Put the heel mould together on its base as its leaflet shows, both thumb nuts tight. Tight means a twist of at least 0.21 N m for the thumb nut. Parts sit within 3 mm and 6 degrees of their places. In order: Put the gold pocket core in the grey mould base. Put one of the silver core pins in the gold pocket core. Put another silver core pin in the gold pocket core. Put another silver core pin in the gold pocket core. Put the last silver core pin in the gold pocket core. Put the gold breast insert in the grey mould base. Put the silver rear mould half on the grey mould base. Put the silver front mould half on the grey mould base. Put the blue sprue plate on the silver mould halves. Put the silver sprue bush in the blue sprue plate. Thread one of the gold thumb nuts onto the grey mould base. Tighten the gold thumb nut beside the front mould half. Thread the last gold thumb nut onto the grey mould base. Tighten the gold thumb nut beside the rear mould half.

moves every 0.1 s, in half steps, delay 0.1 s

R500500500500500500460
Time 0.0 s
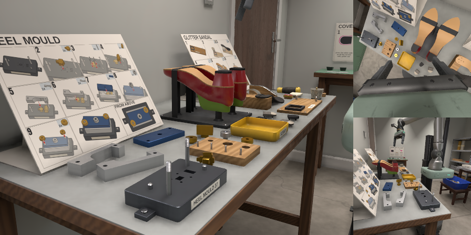C514 R547489492466592481499520598110e621411435

R497504492500498500460
R493512481500496500460
R483526458502490500475
R476540435504482499500
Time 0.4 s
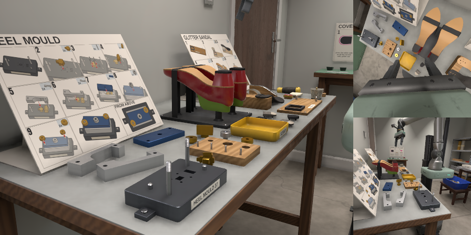C514 R545492488466592480495520598052e621411434

R469550420504474499500
R468552412504466497500
R468554408506460499500
R468556408508456499500
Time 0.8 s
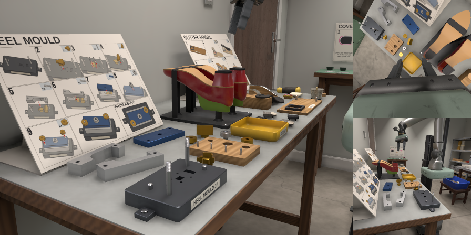C514 R538504469473593476471516594052e619411433

R468556408508452501500
R466556410508450501500
R468556410508448501500
R468556410509448503500
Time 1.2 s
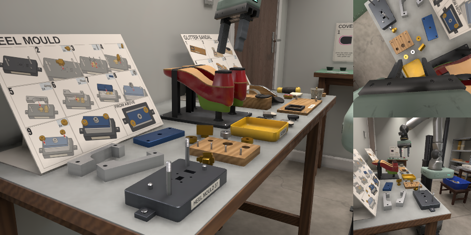C514 R531516448483595474437510577052e611412434

R468554410507448505500
R468554410507450505500
R466556410507452505500e438518505
R466556410505456505500
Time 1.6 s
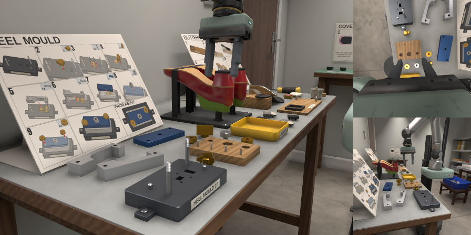C514 R523529428491596474412504547052e598415435

R467558416503462506500
R470564422503466504500
R478566437503474504500
R485562458503484504500
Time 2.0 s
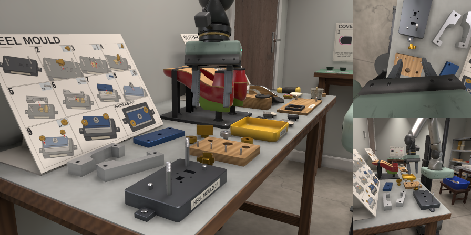C514 R517543411495597475403501523052e583421434

R494548475500492502500
R496532488
R497516496
R500504498
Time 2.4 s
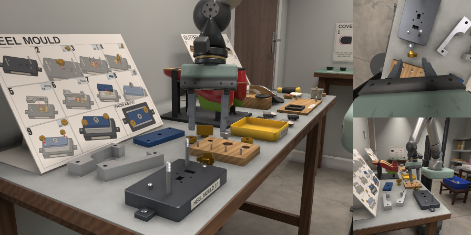C514 R516551407495597474402500520052e576425433

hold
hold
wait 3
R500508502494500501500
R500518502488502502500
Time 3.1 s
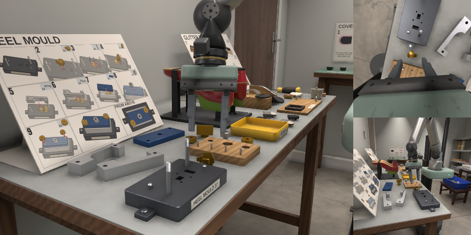C514 R516551407495596473402500520052e576425434

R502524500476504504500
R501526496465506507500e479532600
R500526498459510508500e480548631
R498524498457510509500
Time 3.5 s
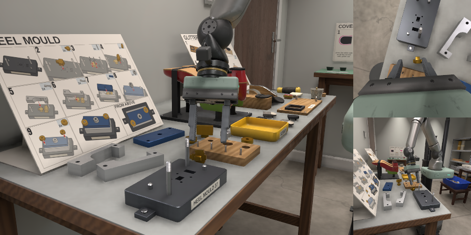C514 R516557407489587452403501524052e571432454

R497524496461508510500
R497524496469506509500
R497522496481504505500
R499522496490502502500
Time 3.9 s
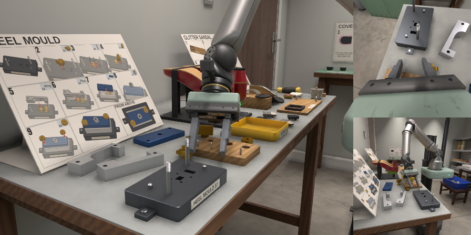C514 R516562406482573434404502529052e569447478

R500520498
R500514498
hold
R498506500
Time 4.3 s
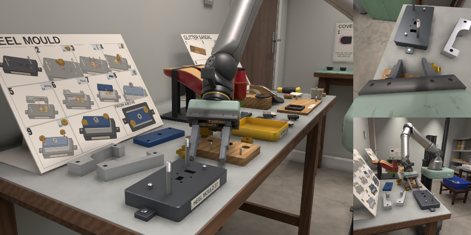C514 R516565406481572433404501528052e568451480

hold
hold
R498494500500500498496
R498480502502500498500
R497460507513500494500
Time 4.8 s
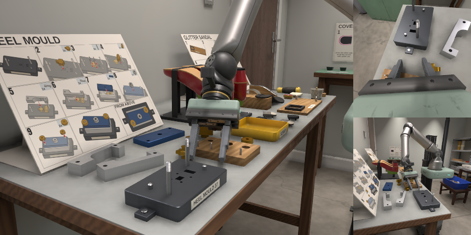C514 R515563406481572434404501529052e569448479

R490448514527502490500
R470462529537502488500
R454486543542502485500
R454512541539502488500
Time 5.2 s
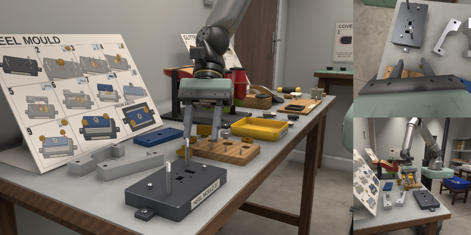C514 R510556412488588454405503530048e570432452

R464528530529502491500
R480540515517502495500
R494542501
R500532498502500500500
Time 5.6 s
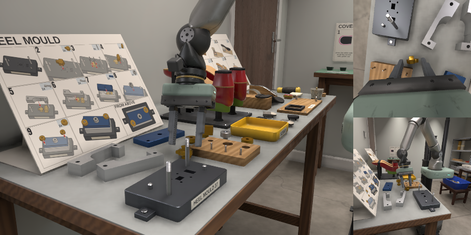C514 R505563416491594467405502532048e563435443

R500520498
hold
R500502500
hold
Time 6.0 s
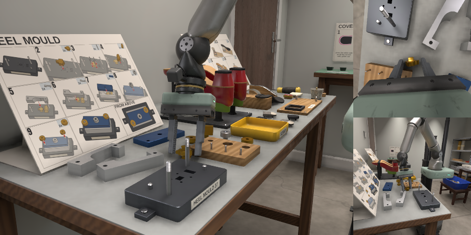C514 R504566415491594467405502532048e562437443

hold
R500500500500500500460
R500500500500500500460
R500500500500500500461
hold
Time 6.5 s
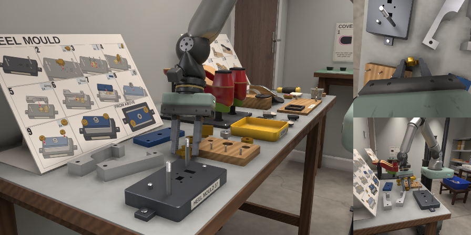C514 R504566415491594467405502532035e562437443

hold
R499492494500502500500e504498501
R496486488500506500500
R491492479500508500500
R488500474500510500500
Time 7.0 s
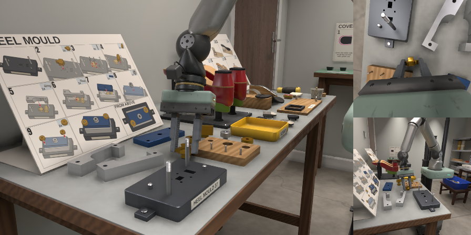C514 R504564413490594467406502535035e562436442

R491508479
R497510492500504500500
hold
hold
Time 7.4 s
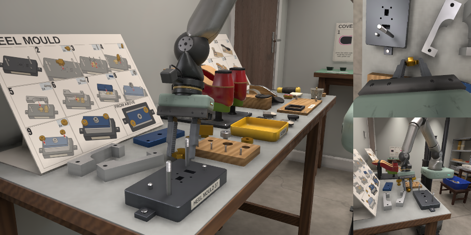C514 R502566410489594467408503539035e561437440

R500500498
hold
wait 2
R500500500500500500511
hold
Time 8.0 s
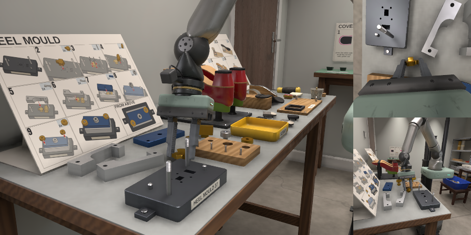C514 R502566410489594467408503539035e561437440

hold
hold
R502500502496500501500
R503500504492500503500
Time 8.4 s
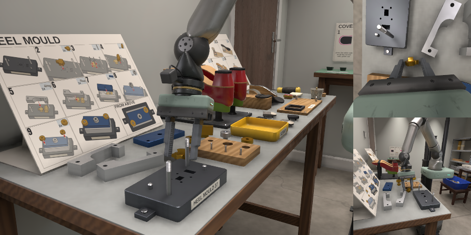C514 R502566410489594467408503539046e561438441

R501500504483500507500
R500500502472500512500
R501500504464500516500
R500498502460500516500
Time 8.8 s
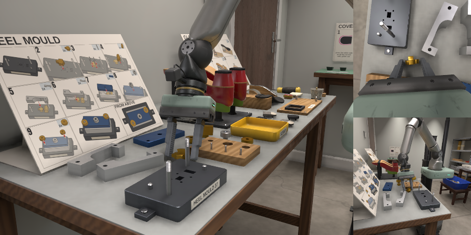C514 R503566411483586453408503538046e562443461

R498496500460500516500
R498496502466500513500
R501498504473500510500
R500500502483500507500e520552564
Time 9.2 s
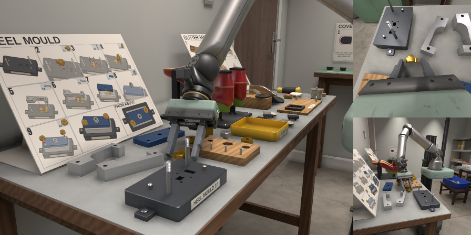C514 R503565411475569432407503537046e567458486

R500502502490500503500
hold
hold
hold
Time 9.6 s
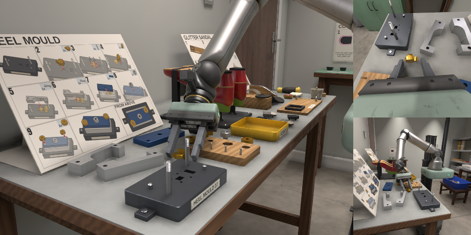C514 R503566411473564428407503537046e569462491

R500500500500500500460
R500500500500500500460
R500500500500500500466
hold
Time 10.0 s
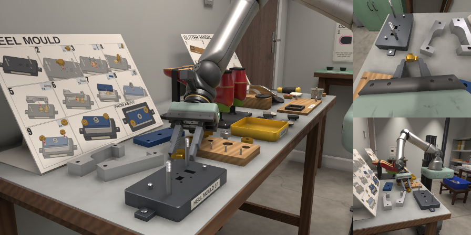C514 R503565411473564428407503537034e569462491

R502498500
R502490500
R500476500502500500500
R502452502510492497500
R504430501521480495500
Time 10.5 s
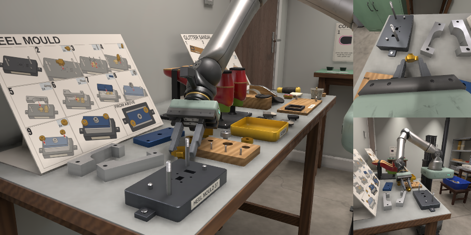C514 R503562411474565429407503537034e570455486

R506418501537468492500
R508416501549458490500
R508428487555454492500
R506448471558454497500
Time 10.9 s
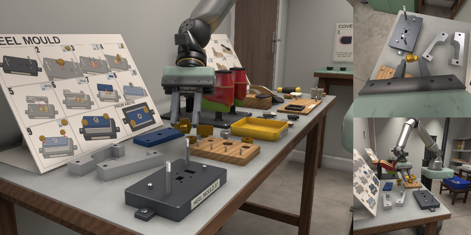C514 R505544411495585447401501512034e572432454

R501474455559454503500
R500492447558454507500e492488398
R498500446557452514500
R496502450553454516500
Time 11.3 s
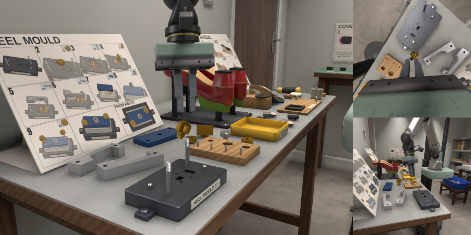C514 R505540401504599488403501477000e572428430

R495500466532472511500
hold
hold
hold
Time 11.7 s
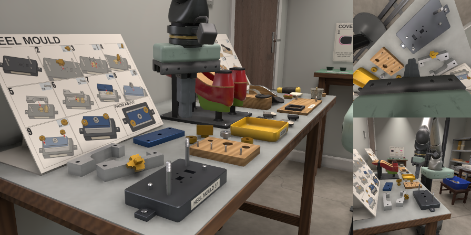C514 R504540396498600507408501461000e572428423

R500500500
hold
hold
hold
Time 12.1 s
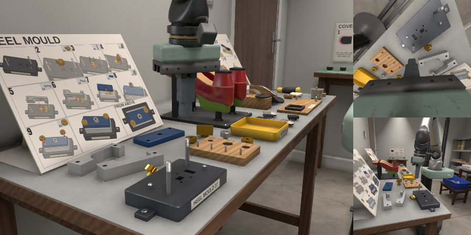C514 R504540396498600507408501461000e572428423

hold
hold
hold
hold
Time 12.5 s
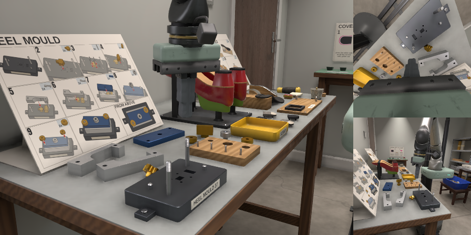C514 R504540396498600507408501461000e572428423

R487506496493510497517
R477514493483520495500
R468520491472532492500
R466518487464542491500
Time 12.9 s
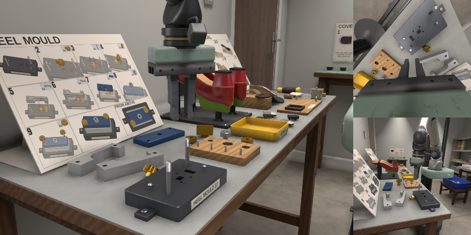C514 R501542395501600499404501471017e567431426

R464518487459546494500
R466516487457546498500
R470516486458546502500
R472520486458548504500e489520571
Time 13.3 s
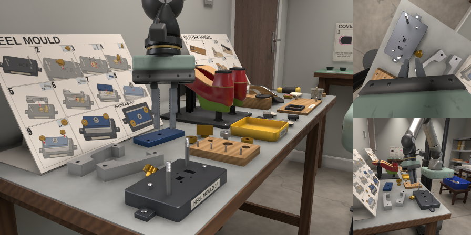C514 R493546392499595468400500505017e562436437

R478524487459548508500e490526582
R482530487459546512500
R486536486462546516500
R488540488466542517500
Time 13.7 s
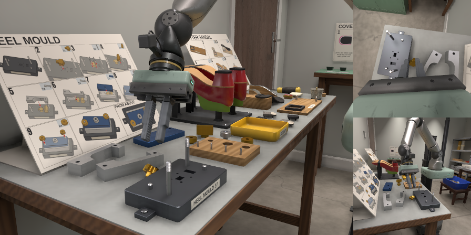C514 R488552389476580445408501540017e559445457

R490534489480526513500
R493528491491512505500
R496522488
R497516494
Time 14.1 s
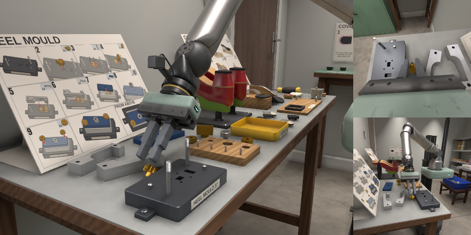C514 R486559387461571441417501555017e555457470

R499508496
hold
R500500500
hold
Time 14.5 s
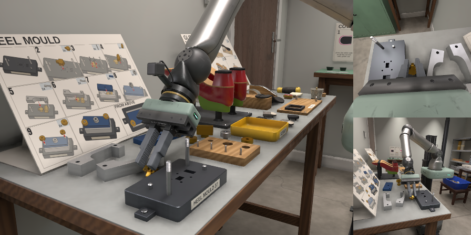C514 R486560386461571441417501555017e555458470

hold
hold
hold
R500500500500500502483
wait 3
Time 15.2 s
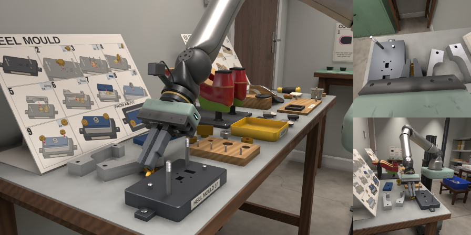C514 R486560386461570441417500555007e555459470

R500496500502500498500
R496488501504500497500
R489488496511500492500
R484496488522502484500e496430367
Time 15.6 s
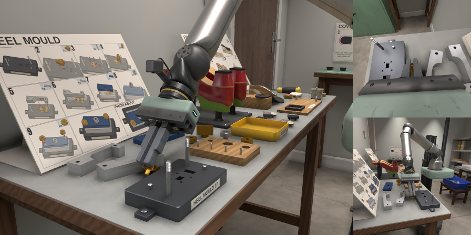C514 R485559386463574443417501555007e555453463

R481500483531504479500e498432330
R480502487535504478500
R482504489535504478500
R484504488535504476500
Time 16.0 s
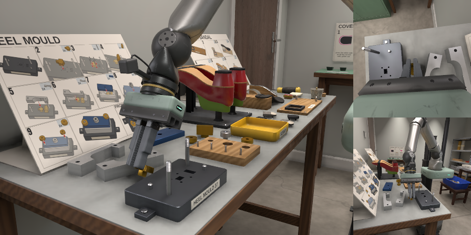C514 R481560383476590464418501557007e555443427

R484504488537504476500
R482506489539502476500
R482508487538502474500
R482514487533504477500
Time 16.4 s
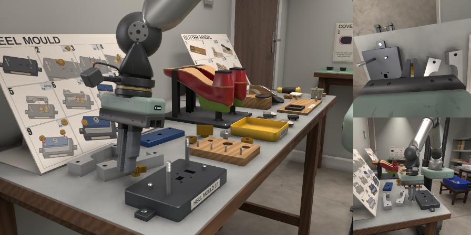C514 R477561380494599490419501559007e553450403

R484520486526504484500
R488518490515502492500
R495514497506500497500
R500508502
